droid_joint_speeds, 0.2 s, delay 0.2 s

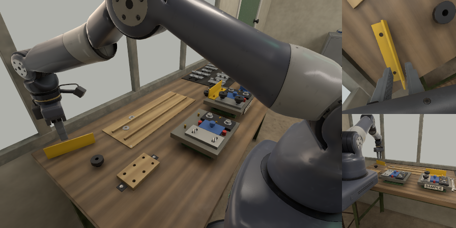R joints -17 74 34 0 72 127, 683 193 76, 0 0 -100, -94 34 0, 24. Torso joints 535. Base. Camera 157 352 438, 48 -69 -54, -81 -58 2

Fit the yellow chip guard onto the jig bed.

[0.00, 0.01, -0.01, 0.00, 0.00, 0.00, 0.78, 0.000, 0.000, 0.000, 0.00]
